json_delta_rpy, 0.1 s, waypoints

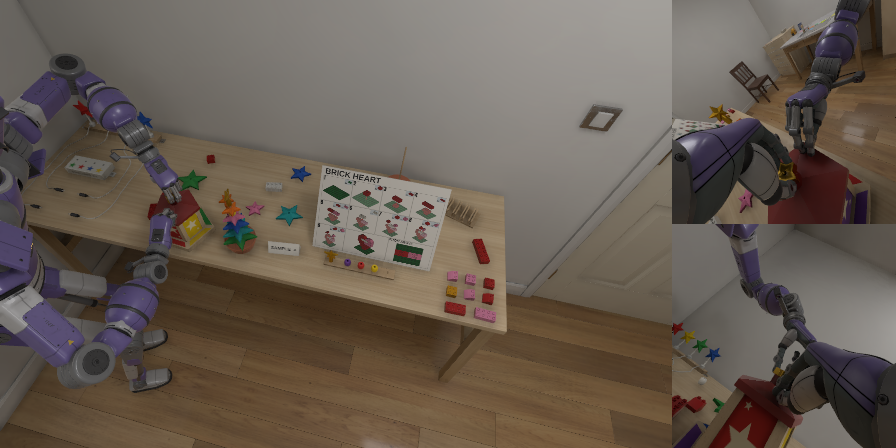R 382 70 889, 30 77 -57, 20 53 82, 0, tips 15 48 122, 24 53 126, 7 53 126, -10 41 61. L 402 128 927, 0 0 -100, -47 88 0, 20, tips 15 -30 124, 23 -63 124, 6 -66 124, -10 -41 63. Base. Camera 621 -831 1909, 21 55 -80, 94 -34 2

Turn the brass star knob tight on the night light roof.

{"right": {"position": {"x": 0.1, "y": 1.4, "z": -7.1}, "rotation": {"roll": -1.2, "pitch": 0.8, "yaw": -0.5}, "thumb": {"thumb_x": 0.7, "thumb_y": 1.4, "thumb_z": -0.7}, "index": {"index_x": -1.8, "index_y": -5.9, "index_z": -2.2}, "middle": {"middle_x": -0.9, "middle_y": -5.5, "middle_z": -2.5}, "ring": {"ring_x": 0.0, "ring_y": 0.0, "ring_z": 0.1}}, "left": {"position": {"x": 0.8, "y": -1.5, "z": 0.1}, "rotation": {"roll": 0.0, "pitch": 0.0, "yaw": -12.5}, "grip": 0.05, "thumb": {"thumb_x": 2.9, "thumb_y": -26.2, "thumb_z": -9.7}, "index": {"index_x": -1.2, "index_y": 9.4, "index_z": -2.7}, "middle": {"middle_x": 0.0, "middle_y": 12.8, "middle_z": -4.8}, "ring": {"ring_x": 0.0, "ring_y": 0.0, "ring_z": -3.8}}, "base": {"forward": -0.1, "left": 0.1, "turn_left": 0.0}}
